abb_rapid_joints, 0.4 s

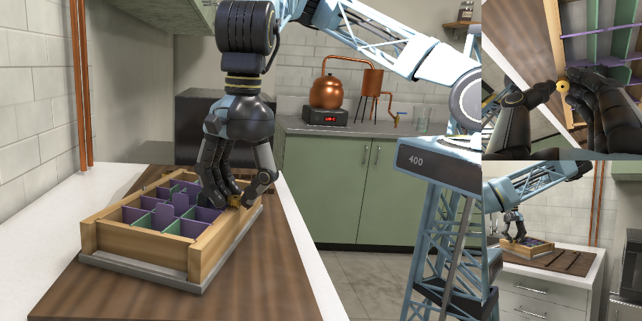R joints 63 63 83 119 111 -73 -75, 612 -68 110, 0 -1 -100, 57 -82 0, 23, tips 0 -22 175, 30 16 177, 0 24 178, -30 18 177. Torso joints 561. Camera 865 461 331, -42 -87 -26, -90 42 6
MoveAbsJ [63.5,63.1,83.4,118.6,111.4,-72.6,-74.8], vmax, fine, tool0;
g_MoveTo 23.0;
Set_thumb [0.0,-22.3,175.1];
Set_index [30.3,16.3,176.5];
Set_middle [0.0,24.1,178.1];
Set_ring [-30.3,18.0,176.7];
Set_torso [561.1];

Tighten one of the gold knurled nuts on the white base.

MoveAbsJ [62.3,56.9,78.8,118.5,115.7,-66.6,-35.8], vmax, fine, tool0;
g_MoveTo 7.8;
Set_thumb [0.0,-12.8,171.7];
Set_index [30.3,13.4,176.1];
Set_middle [0.0,15.7,176.2];
Set_ring [-30.3,16.0,176.2];
